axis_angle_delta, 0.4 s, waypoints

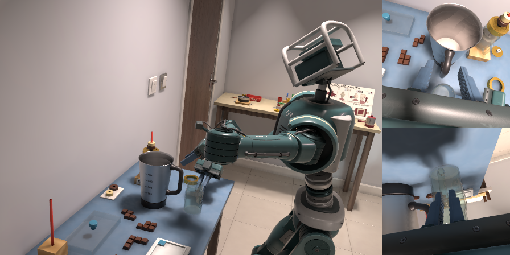R 405 91 73, 10 76 -64, -99 13 -1, 11. L 450 161 223, 71 3 -70, 4 -100 -1, 45. Base. Camera 108 1249 745, 28 -90 -33, -94 -33 10

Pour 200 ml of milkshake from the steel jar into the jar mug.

right position: 0.0 0.0 0.0; rotation: 0.46 -0.07 0.89 0.1; gripper: 0.0
left position: 2.0 -0.1 -4.4; rotation: -0.02 0.09 -1.00 0.8; gripper: 3.7
base: 0.0 0.0 0.0
